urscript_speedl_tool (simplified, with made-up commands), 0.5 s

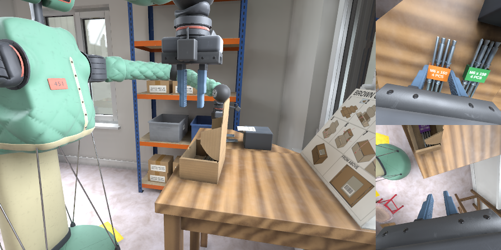R 8 53 418, 0 100 1, 96 1 -28, 26. L 166 296 1019, 0 100 0, -22 0 -98, 48. Base. Camera 1110, 0 24 97, 100 -1 0

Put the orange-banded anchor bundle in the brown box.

right: speedl(in_tool([0.000, 0.000, 0.000, 0.00, 0.00, 0.00]), a=5)
right: rq_move(195)
left: speedl(in_tool([0.000, 0.002, -0.102, 0.00, 0.01, 0.00]), a=5)
left: rq_move(168)
set_base([0.000, 0.000, 0.000])
